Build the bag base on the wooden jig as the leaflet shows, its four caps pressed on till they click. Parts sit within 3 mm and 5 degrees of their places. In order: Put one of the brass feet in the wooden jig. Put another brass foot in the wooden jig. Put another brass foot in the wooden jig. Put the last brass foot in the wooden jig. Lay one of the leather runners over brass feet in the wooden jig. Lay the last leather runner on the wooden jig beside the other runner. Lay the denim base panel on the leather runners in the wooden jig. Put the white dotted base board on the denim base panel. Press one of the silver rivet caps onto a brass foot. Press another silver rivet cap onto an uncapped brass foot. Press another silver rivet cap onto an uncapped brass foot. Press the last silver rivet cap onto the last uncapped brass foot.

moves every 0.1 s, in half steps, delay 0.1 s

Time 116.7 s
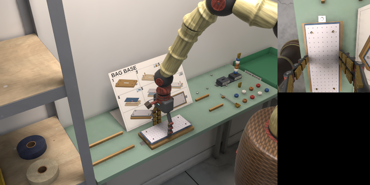C534 R520731516500600499448501585091e568572489

hold
hold
hold
R504482501
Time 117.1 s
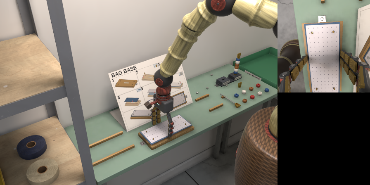C534 R520731516500600499448501585101e568572489

R507458505
R520446521500498500491
R547456546500496500500
R568472569500496500483
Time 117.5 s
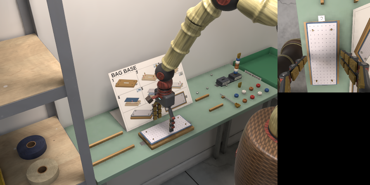C534 R525723520500600500447500585101e574566490

R575484578500496500500
R576490581500496500474
R577492579501496498500
R577492579501496498476
